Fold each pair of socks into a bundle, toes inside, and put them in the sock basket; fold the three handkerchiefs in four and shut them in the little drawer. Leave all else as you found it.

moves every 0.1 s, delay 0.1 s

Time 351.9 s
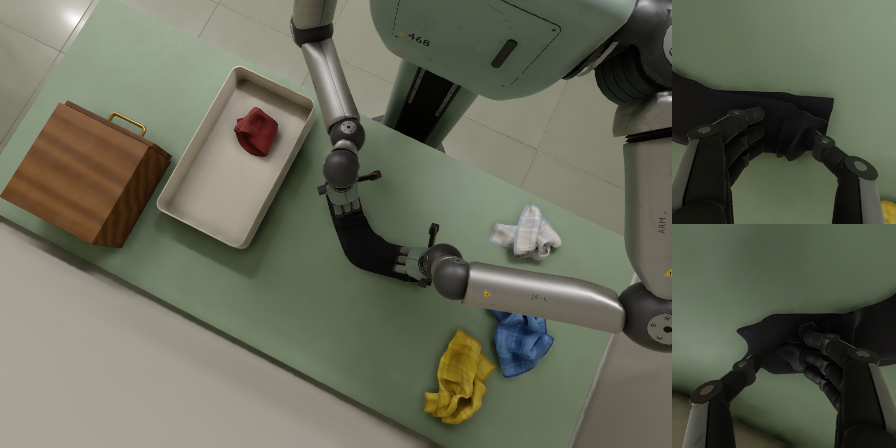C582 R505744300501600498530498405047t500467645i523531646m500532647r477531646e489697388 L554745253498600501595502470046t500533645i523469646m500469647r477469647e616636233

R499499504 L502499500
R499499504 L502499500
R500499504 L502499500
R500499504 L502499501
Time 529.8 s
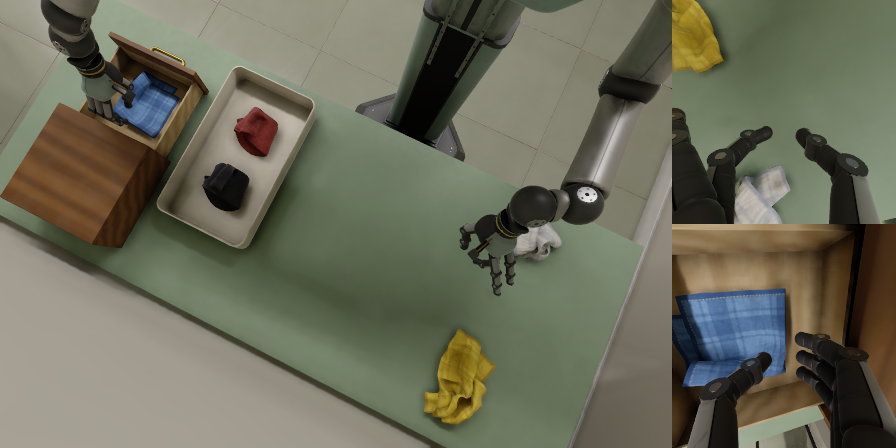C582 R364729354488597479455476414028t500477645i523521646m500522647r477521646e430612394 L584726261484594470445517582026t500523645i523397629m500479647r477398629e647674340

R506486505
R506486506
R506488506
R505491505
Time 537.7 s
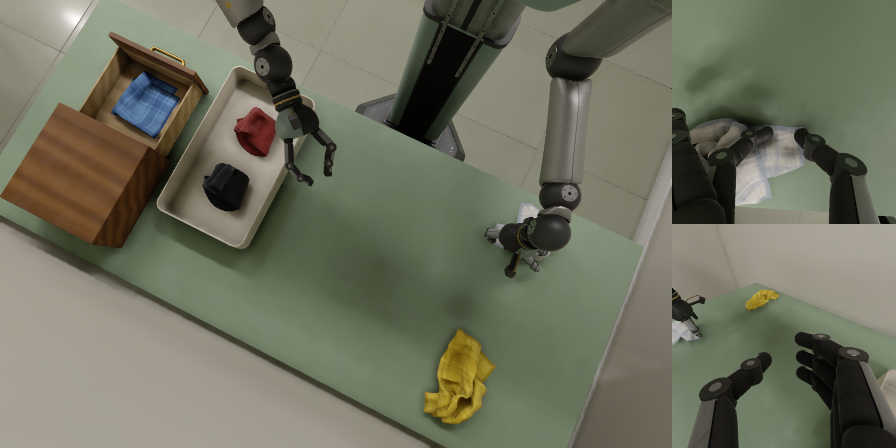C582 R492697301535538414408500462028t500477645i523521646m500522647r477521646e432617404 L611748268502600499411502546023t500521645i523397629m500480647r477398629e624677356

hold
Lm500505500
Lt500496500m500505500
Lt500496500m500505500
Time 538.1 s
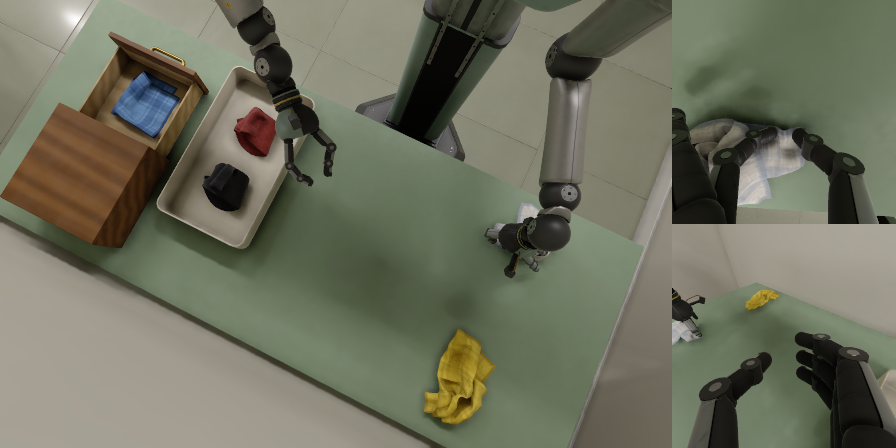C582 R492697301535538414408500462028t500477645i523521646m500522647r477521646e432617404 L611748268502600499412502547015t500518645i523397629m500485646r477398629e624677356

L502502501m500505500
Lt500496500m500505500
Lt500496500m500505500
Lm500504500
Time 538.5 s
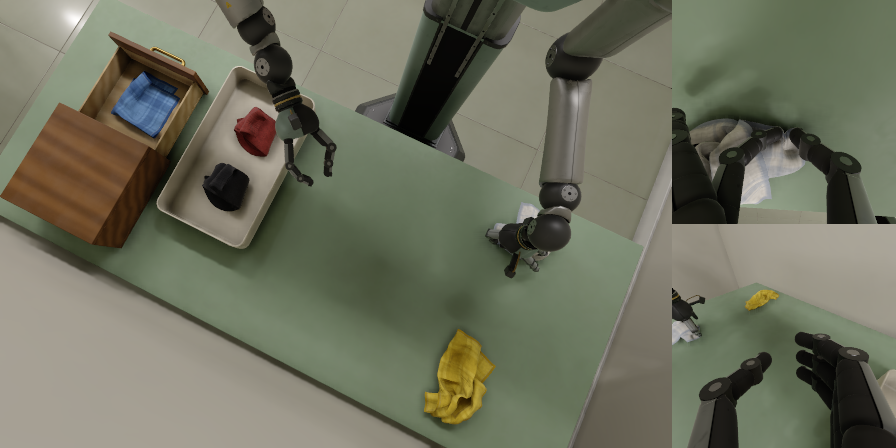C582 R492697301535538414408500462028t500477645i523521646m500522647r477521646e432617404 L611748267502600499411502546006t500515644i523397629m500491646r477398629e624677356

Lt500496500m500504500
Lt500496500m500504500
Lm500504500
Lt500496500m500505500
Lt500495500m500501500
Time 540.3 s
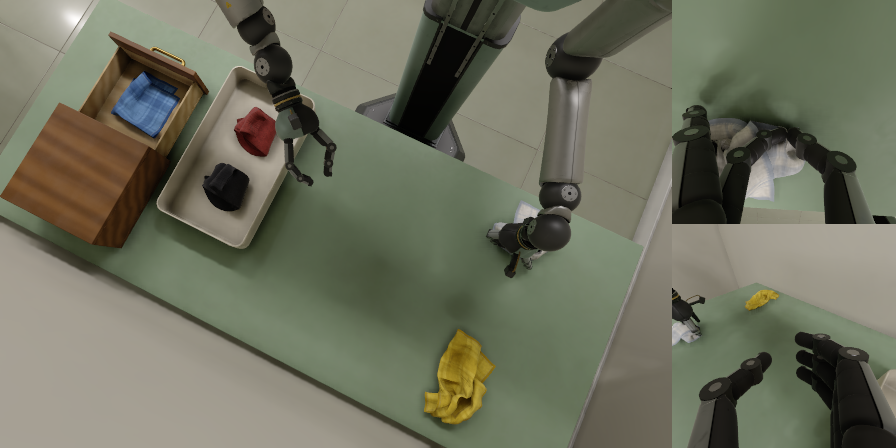C582 R492697301535538414408500462028t500477645i523521646m500522647r477521646e432617404 L611748268502600499411502546000t500512645i523411640m500496647r477416642e623677356

Lr500505503
hold
hold
hold
hold
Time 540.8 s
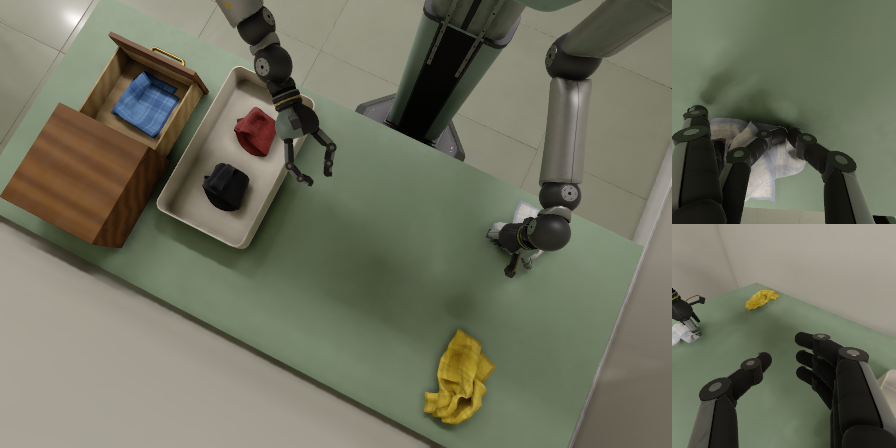C582 R492697301535538414408500462028t500477645i523521646m500522647r477521646e432617404 L611748268502600499411502546000t500512645i523411640m500496647r477422645e623677356

L502499501
L502496500
L501490500
L500486501
L500484501500501500500
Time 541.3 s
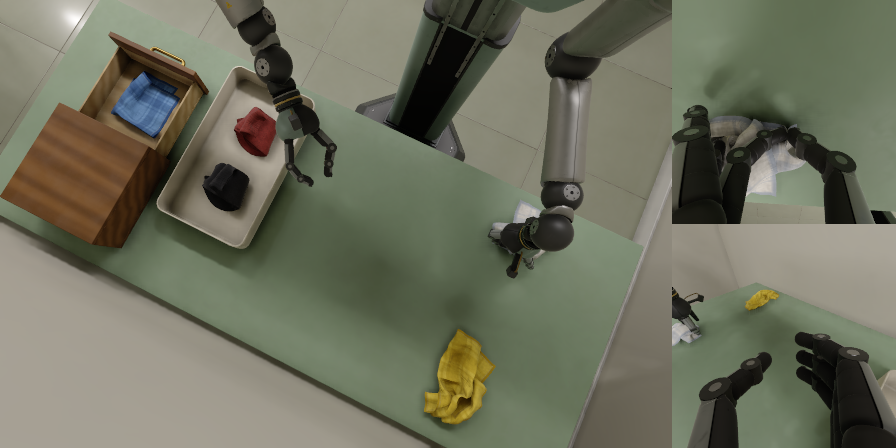C582 R492697301535538414408500462028t500477645i523521646m500522647r477521646e432617404 L611745268502600499411502546000t500512645i523411640m500496647r477422645e623677356

R501499501 L500483500500503501500
L500483499500504501500
L499484500501504501500
L500485500501504501500
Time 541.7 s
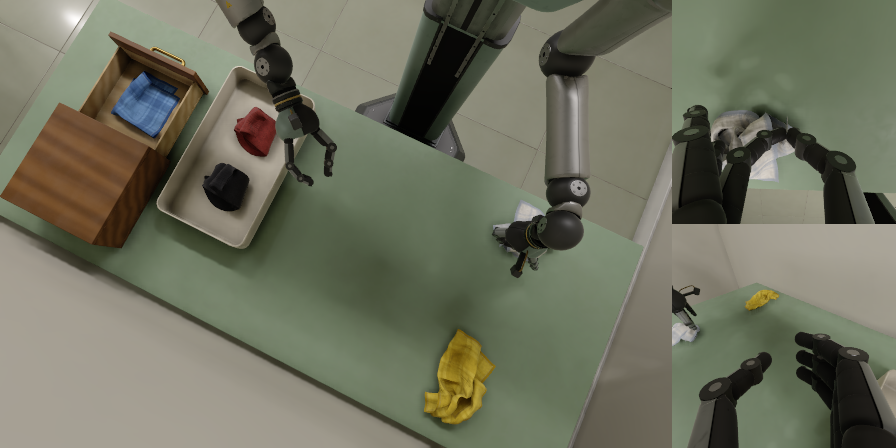C582 R492697301535538414408500462028t500477645i523521646m500522647r477521646e432617404 L611738267501600499414502550000t500511645i523411640m500496647r477422645e620677357

L500486500500504501500
L500488500500503501500
L500491500500502500500
L500496500501501500500
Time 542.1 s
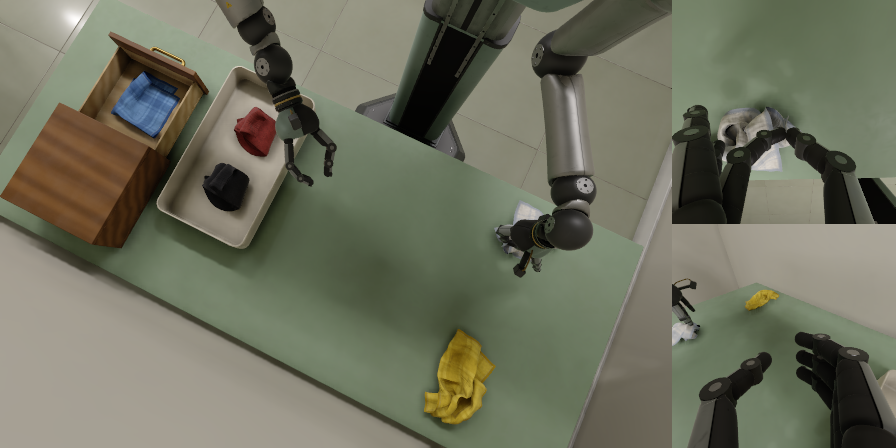C582 R492697301535538414408500462028t500477645i523521646m500522647r477521646e432617404 L610732267500600500416500555000t500511644i523411640m500496647r477422645e616677357

L501499500
hold
Lm500540469
Lt500477487
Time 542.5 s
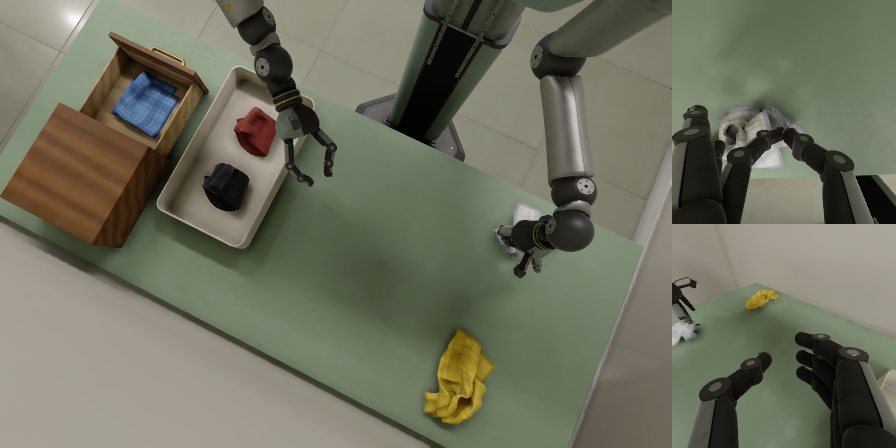C582 R492697301535538414408500462028t500477645i523521646m500522647r477521646e432617404 L610732267500600500417500555000t500507643i523411640m500495647r477422645e616677356

hold
hold
hold
hold
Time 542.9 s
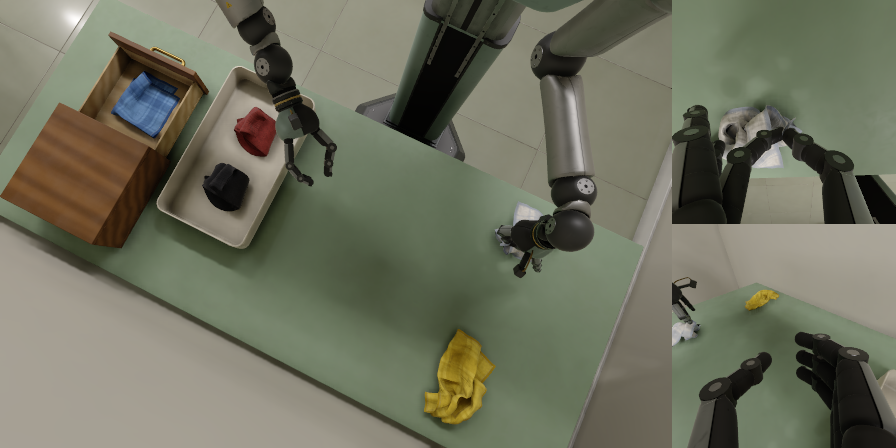C582 R492697301535538414408500462028t500477645i523521646m500522647r477521646e432617404 L610732267500600501417500555000t500507643i523411640m500495647r477422645e616677356

hold
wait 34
Le506500501
Le511500501
Le513500501
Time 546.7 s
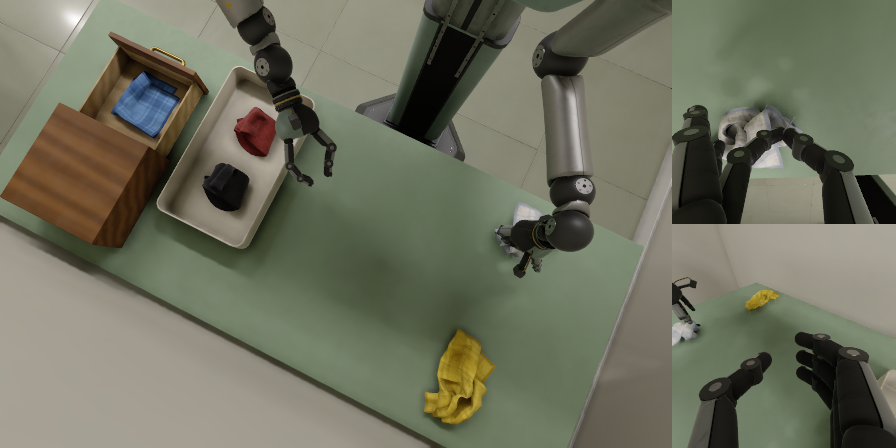C582 R492697301535538414408500462028t500477645i523521646m500522647r477521646e432617404 L610732267500600501417500555000t500507643i523411640m500495647r477422645e617677356

Le513501500
Le512501499
Le512500497
Le513500496
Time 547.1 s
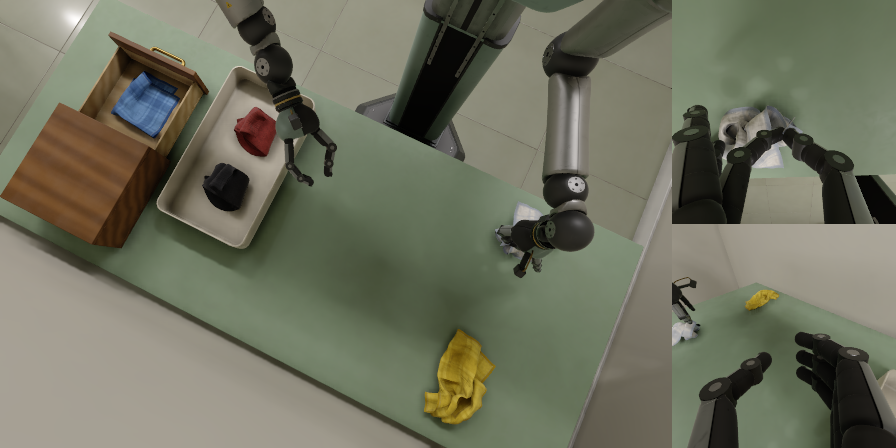C582 R492697301535538414408500462028t500477645i523521646m500522647r477521646e432617405 L610732267500600500417500555000t500507643i523411640m500495647r477422645e622677356

L500497500499502500500
L499493500498505501500
L498488499498508501500e502499501
L497483498497510501500
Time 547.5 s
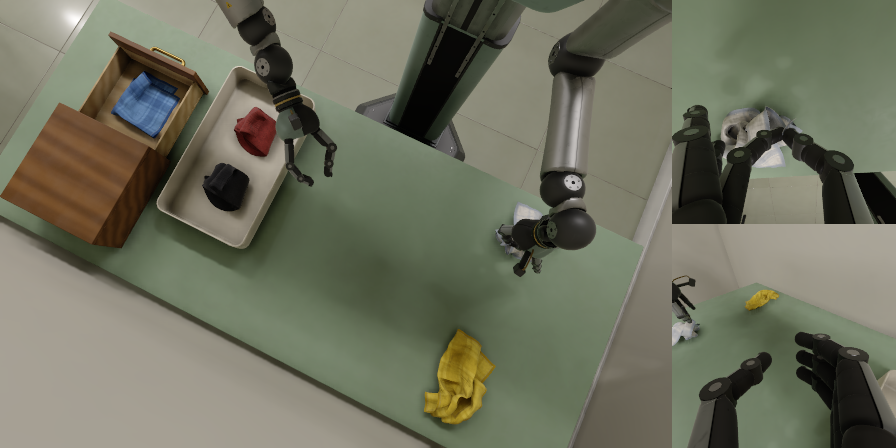C582 R492697301535538414408500462028t500477645i523521646m500522647r477521646e432617405 L610730267499600499420500559000t500507643i523411640m500495647r477422645e625677356

L496480498496513501500
L495478498496515501500
L494477497496515501500
L493478496496515501500
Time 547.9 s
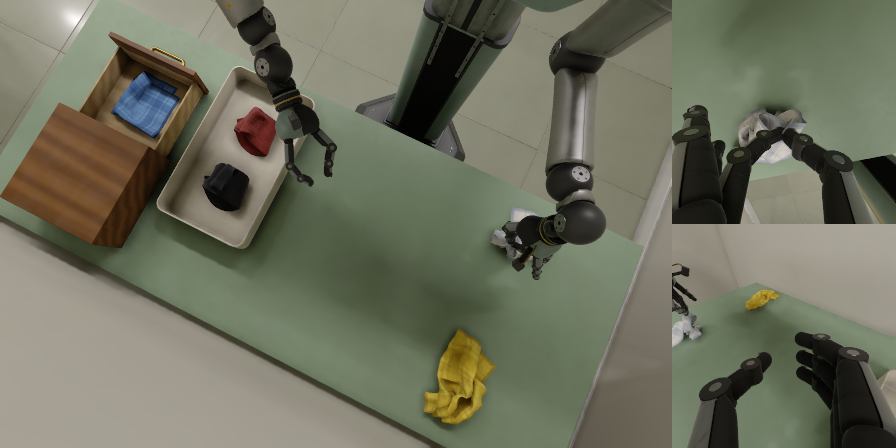C582 R492697301535538414408500462028t500477645i523521646m500522647r477521646e432617404 L607721266498600494433503574000t500507643i523411640m500495648r477422645e625677357

L492479495496515502500
L492478495495515502500
L491478494494515501500
L489478493494515501500m500541468
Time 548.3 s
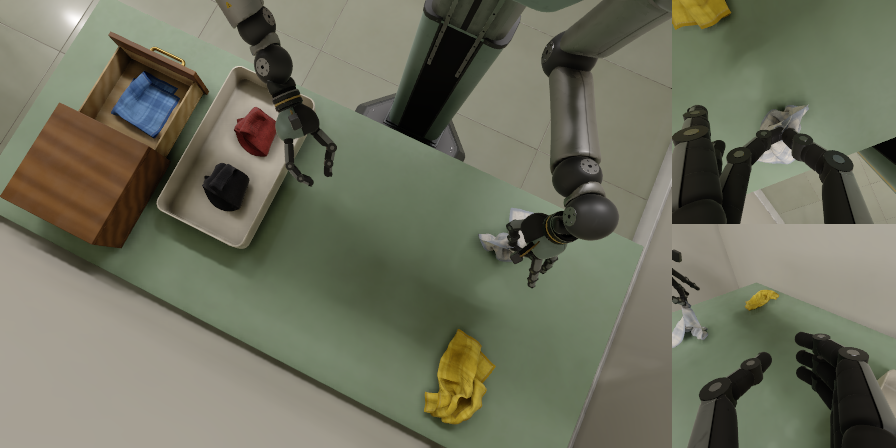C582 R492697301535538414408500462028t500477645i523521646m500522647r477521646e432617404 L603711263493599487452508587000t500507643i523411640m500495648r477422645e621677357

L488478492494514502500e492502493
L488478491494514502500
L487479491494515501500
L486478490494515501500
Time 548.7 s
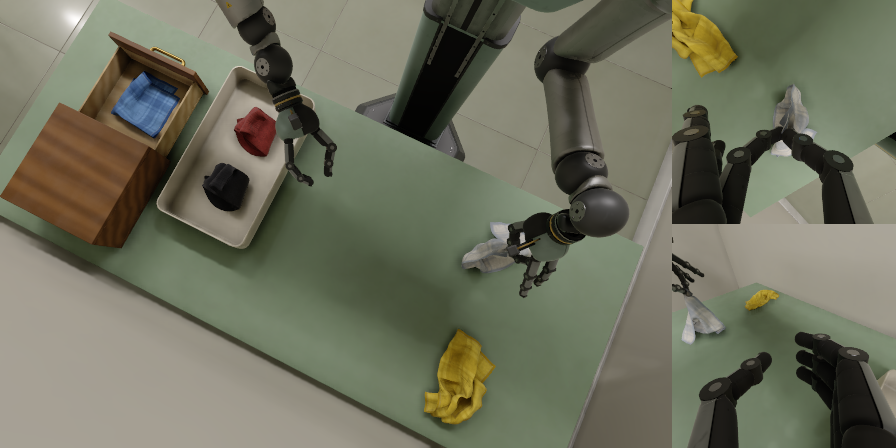C582 R492697301535538414408500462028t500477645i523521646m500522647r477521646e432617405 L597701259488597480472516595000t500506643i523411640m500495648r477422645e618677354

L486479490494514502500
L486479491494514502500
L486480491494514501500t500478487
L485480491494515501500
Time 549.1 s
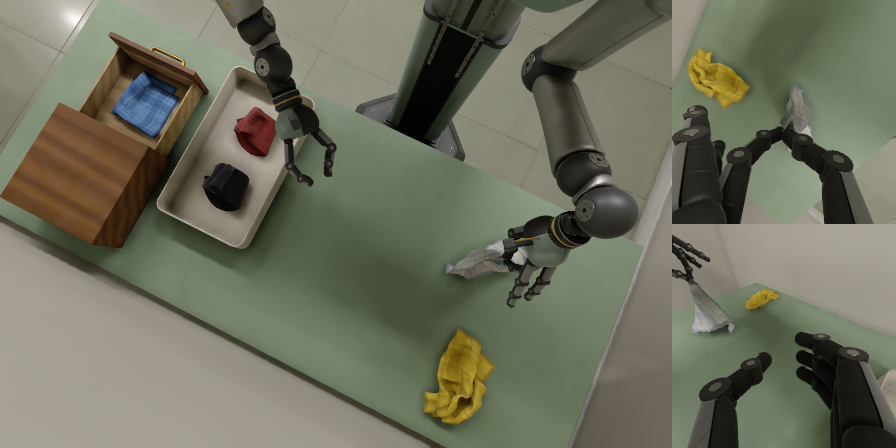C582 R492697301535538414408500462028t500477645i523521646m500522647r477521646e432617405 L590692255481595475493524597000t500506643i523411640m500495648r477422645e611678350

L485480492494515502500e488499487
L486482493494514502500e494500486
L486482493494515501500e497500486
L487483494494515501500e495499488
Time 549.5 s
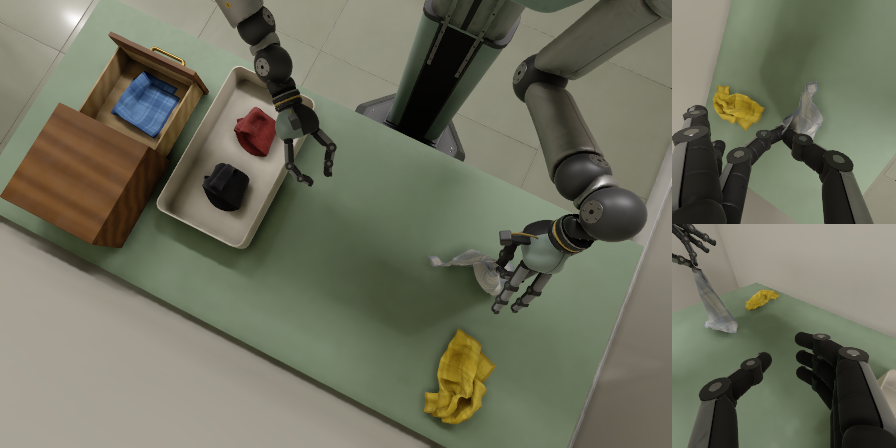C582 R492697301535538414408500462028t500477645i523521646m500522647r477521646e432617405 L583684251473592472515533593000t500506643i523411640m500495648r477422645e606677345

L487484496493514500500
L486484497492513499500
L486484497491512498500
L486484498491513497500e505501492
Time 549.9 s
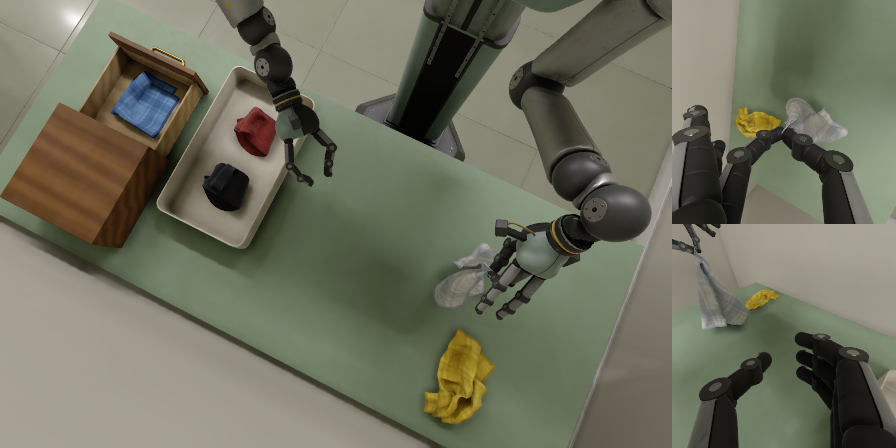C582 R492697301535538414408500462028t500477645i523521646m500522647r477521646e432617405 L576677249467589468534543584000t500506643i523411640m500495648r477422645e603677341

L487485498491513497500e508502491
L487485498491513498500
L485485498491513498500
L485486499491513497500
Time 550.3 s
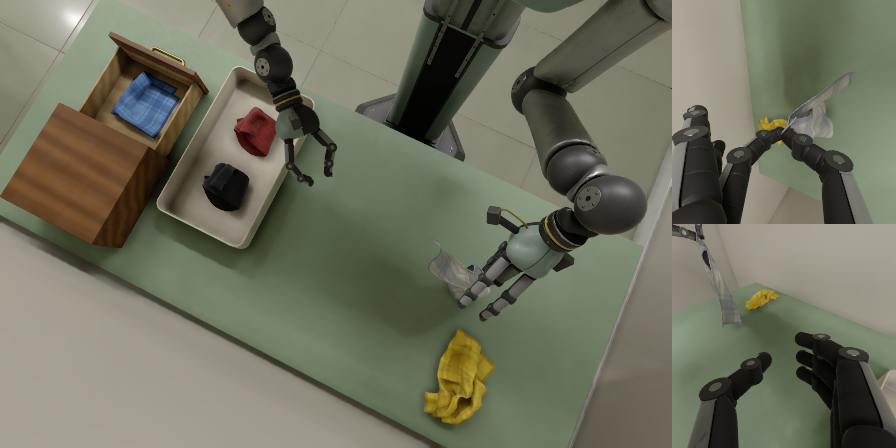C582 R492697301535538414408500462028t500477645i523521646m500522647r477521646e432617405 L569670248464586463552551569000t500506643i523411640m500495648r477422645e604677338

L485487500491513497500
L485487500491512498500
L485486500491512498500e496499496
L485487501491513497500e501500493
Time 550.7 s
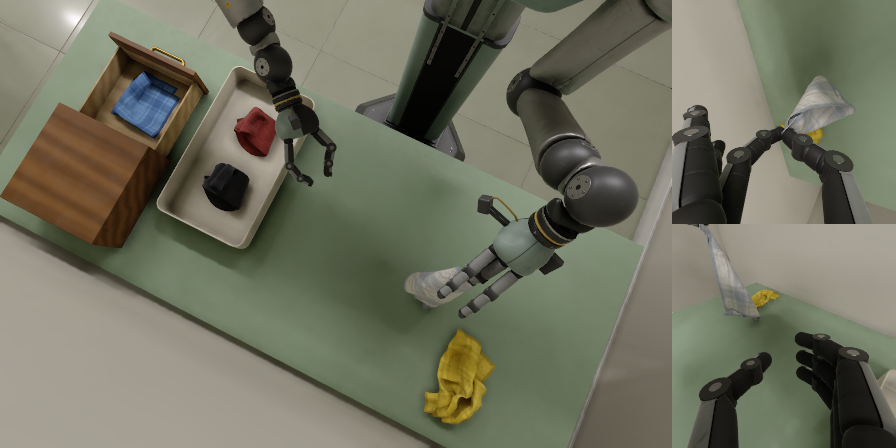C582 R492697301535538414408500462028t500477645i523521646m500522647r477521646e432617405 L562664247461582458565557550000t500506643i523411640m500495648r477422645e602676337

L485488501491513497500e501500494
L484489502491513498500e495499497
L484489503491513498500e494498498
L484489503491513497500e498499496
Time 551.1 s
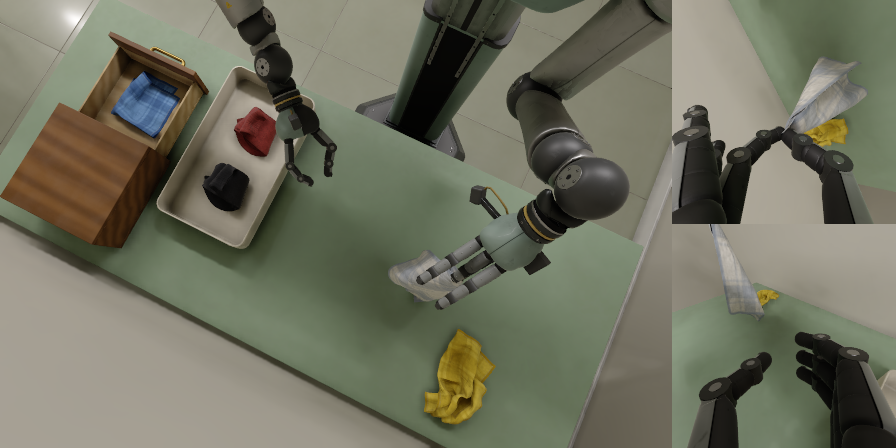C582 R492697301535538414408500462028t500477645i523521646m500522647r477521646e432617405 L554659248455578456576559528000t500506643i523411640m500495648r477422645e601676335

L484490503491513497500e498499495
L484492503491513496500e496499496
L483492504492512495500e495498495
L482491505492512494500e498498491
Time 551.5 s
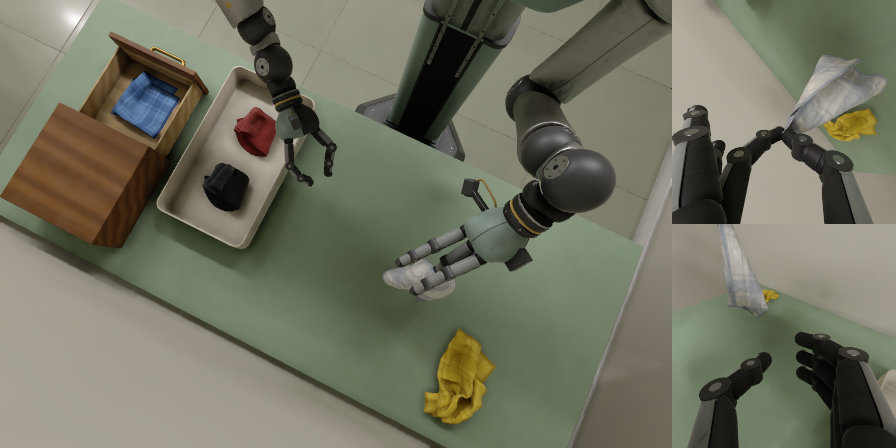C582 R492697301535538414408500462028t500477645i523521646m500522647r477521646e432617405 L546655249451575455583556504000t500506642i523411640m500495648r477422645e601676333

L481492506492512494500
L480492506492512493500
L480493506492512493500
L480493507493512493500
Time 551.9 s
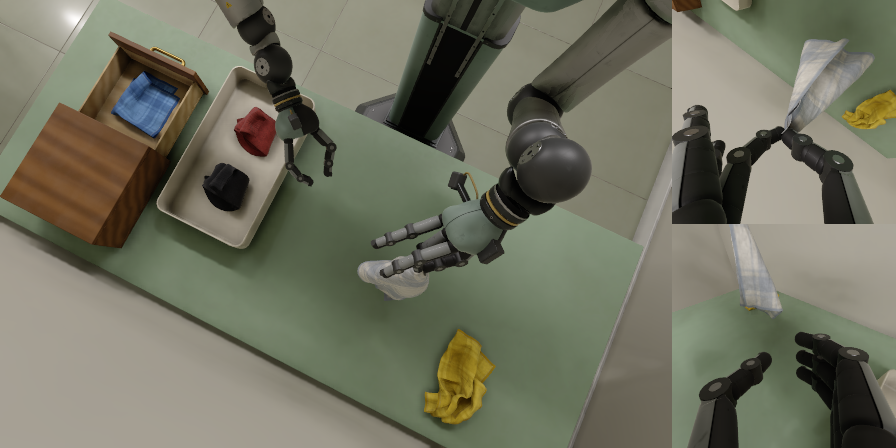C582 R492697301535538414408500462028t500477645i523521646m500522647r477521646e432617405 L537652251451574454587546482000t500506642i523411640m500495648r477422645e601675328

L479493508493512493500
L479493508492512494500
L480495509493512494500
L480495509493511494500
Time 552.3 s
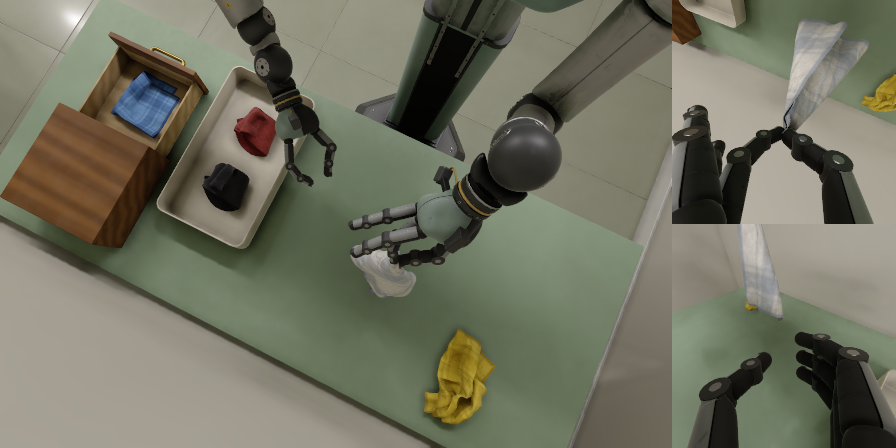C582 R492697301535538414408500462028t500477645i523521646m500522647r477521646e432617405 L527650255451574455586534462000t500506642i523411640m500494648r477422645e600674322

L483495508494509495500
L488497506496507496500
L493498504497505498500
hold
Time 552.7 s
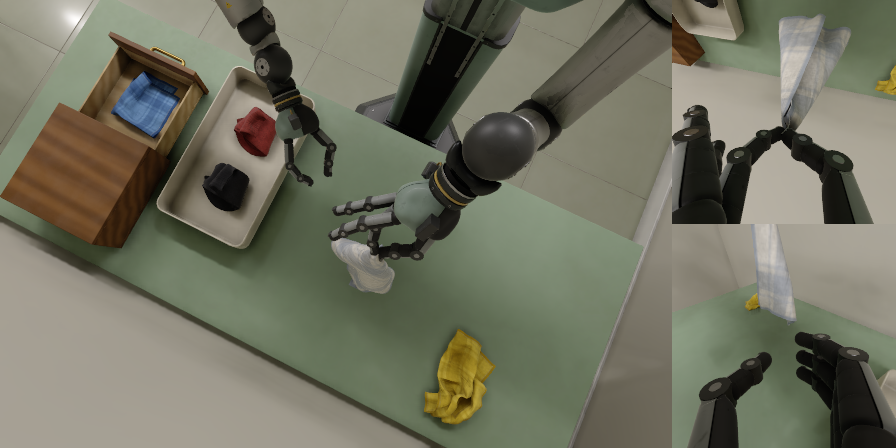C582 R492697301535538414408500462028t500477645i523521646m500522647r477521646e432617405 L520648257451575455583523449000t500506642i523411640m500494648r477422645e598672318

L501499501
hold
hold
hold
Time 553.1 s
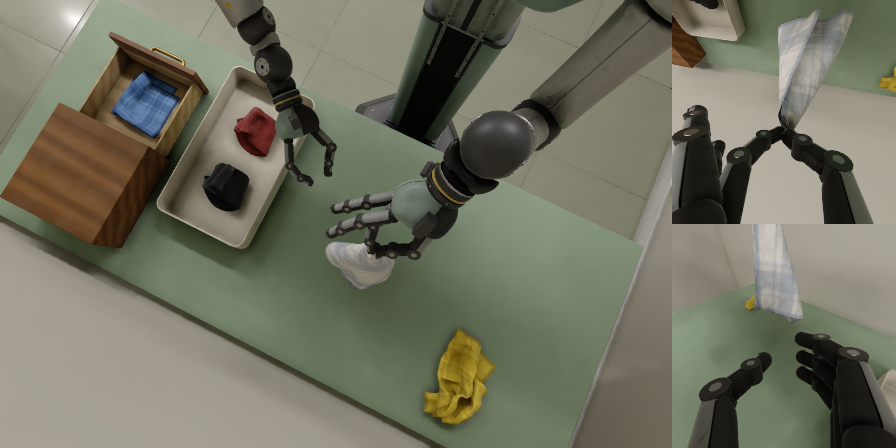C582 R492697301535538414408500462028t500477645i523521646m500522647r477521646e432617405 L519648258450574455582523448000t500506642i523411640m500494648r477422645e597672318

hold
hold
hold
hold
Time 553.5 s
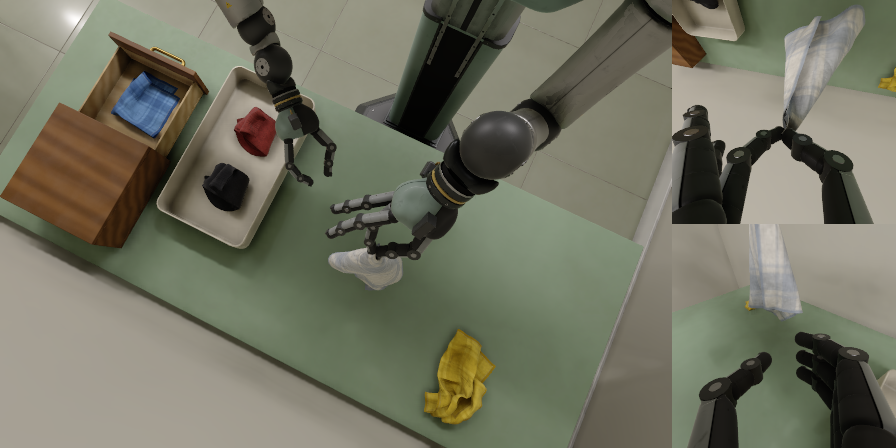C582 R492697301535538414408500462028t500477645i523521646m500522647r477521646e432617405 L519648258450574455582523448000t500506642i523411640m500495648r477422645e597672318

hold
hold
hold
hold
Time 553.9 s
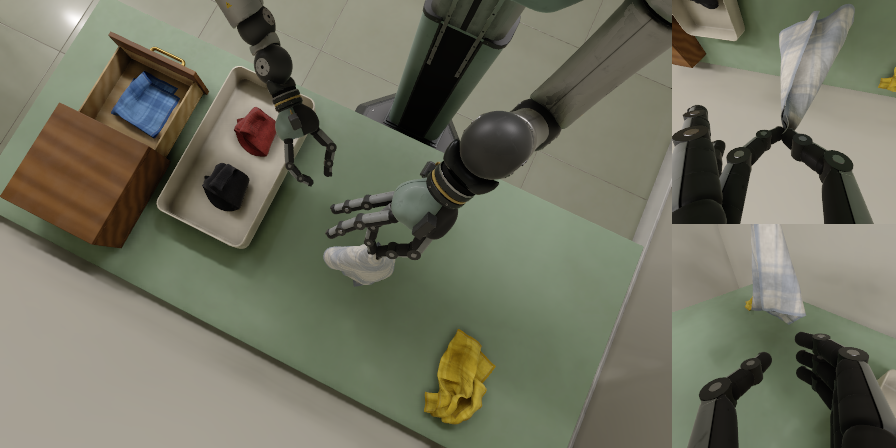C582 R492697301535538414408500462028t500477645i523521646m500522647r477521646e432617405 L519648258450574455582523448000t500506642i523411640m500495648r477422645e597672318

hold
hold
hold
hold
